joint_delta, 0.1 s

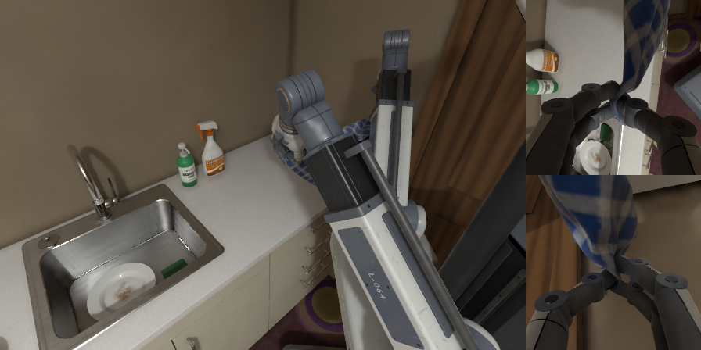R joints 97 134 75 -13 -107 -53, -60 -623 1308, -26 -41 -87, 65 -74 15, 0, tips 0 -6 145, 12 6 148, -12 3 146. L joints -49 132 84 18 -103 11, 308 -249 1310, 6 -55 -83, -67 60 -44, 0, tips 0 8 144, 12 -2 146, -12 -3 146. Torso joints 666. Camera 323 340 1675, 6 -80 -60, -100 -7 -1

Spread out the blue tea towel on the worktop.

R526459486602538497500t500533477i500471482m500476485 L461459496407535510500t500470480i500525484m500525485
